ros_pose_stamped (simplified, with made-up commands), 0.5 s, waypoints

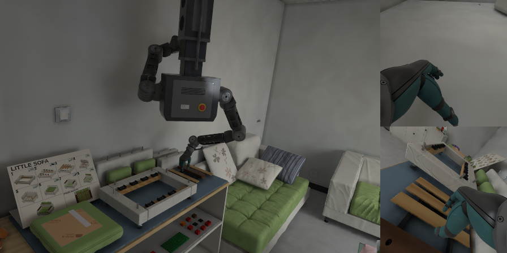R 198 -87 86, -1 0 -100, -56 83 1, 28, tips 15 17 125, 15 75 125, 7 44 74, -10 40 66. L 529 -138 911, 67 51 -54, -71 65 -27, 96, tips 15 12 123, 21 -106 124, 4 -106 125, -13 -107 122. Base. Camera -1442 463 864, 92 -31 -25, -30 -95 9
right_pose: {position: {x: 0.1976, y: -0.0874, z: 0.0860}, orientation: {x: 0.293, y: -0.956, z: -0.001, w: 0.004}}
right_gripper: {position: 0.0280}
right_thumb: {thumb_x: 0.0148, thumb_y: 0.0165, thumb_z: 0.1245}
right_index: {index_x: 0.0152, index_y: 0.0754, index_z: 0.1252}
right_middle: {middle_x: 0.0067, middle_y: 0.0436, middle_z: 0.0739}
right_ring: {ring_x: -0.0101, ring_y: 0.0401, ring_z: 0.0662}
left_pose: {position: {x: 0.5295, y: -0.1381, z: 0.9114}, orientation: {x: -0.413, y: 0.775, z: 0.078, w: 0.472}}
left_gripper: {position: 0.0960}
left_thumb: {thumb_x: 0.0151, thumb_y: 0.0120, thumb_z: 0.1231}
left_index: {index_x: 0.0211, index_y: -0.1057, index_z: 0.1242}
left_middle: {middle_x: 0.0040, middle_y: -0.1062, middle_z: 0.1253}
left_ring: {ring_x: -0.0125, ring_y: -0.1069, ring_z: 0.1215}
base: {forward: 0.0000, left: 0.0000, turn_left: 0.000}

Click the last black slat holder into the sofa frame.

right_pose: {position: {x: 0.1621, y: -0.0353, z: 0.0680}, orientation: {x: 0.293, y: -0.956, z: -0.002, w: 0.004}}
right_gripper: {position: 0.0290}
right_thumb: {thumb_x: 0.0150, thumb_y: 0.0166, thumb_z: 0.1243}
right_index: {index_x: 0.0147, index_y: 0.0776, index_z: 0.1255}
right_middle: {middle_x: 0.0069, middle_y: 0.0437, middle_z: 0.0741}
right_ring: {ring_x: -0.0101, ring_y: 0.0401, ring_z: 0.0667}
left_pose: {position: {x: 0.5294, y: -0.1384, z: 0.9116}, orientation: {x: -0.413, y: 0.775, z: 0.077, w: 0.472}}
base: {forward: 0.0000, left: -0.0001, turn_left: 0.000}
